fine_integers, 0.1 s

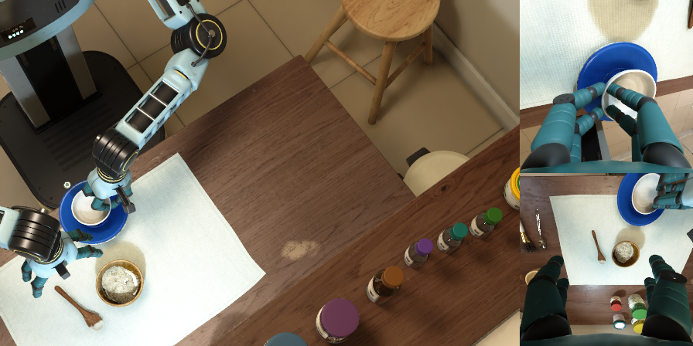R 555 -218 226, 0 0 -100, 0 100 0, 112, tips 19 -66 131, 19 66 131, -19 66 131, -19 -66 131. L 433 -75 58, -2 -26 -97, -9 -96 26, 0, tips 18 7 130, 19 -8 130, -19 -8 130, -19 8 130. Camera 996 -143 1678, -25 22 -94, 58 81 4
55469,-21754,22606,2,-31393,4,11170,1859,-6586,13115,1857,6571,13121,-1857,6570,13121,-1857,-6570,13121,43251,-7530,5791,28786,-1287,-149,0,1797,661,13007,1857,-768,13032,-1857,-757,13000,-1857,800,13017

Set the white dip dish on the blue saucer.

55471,-21772,22602,0,-31403,18,11170,1859,-6583,13116,1857,6567,13123,-1857,6567,13123,-1857,-6567,13123,43313,-7471,4128,28777,-1282,-148,0,1897,-1194,11924,1757,2032,11233,-1957,1941,11203,-1957,-1990,11131
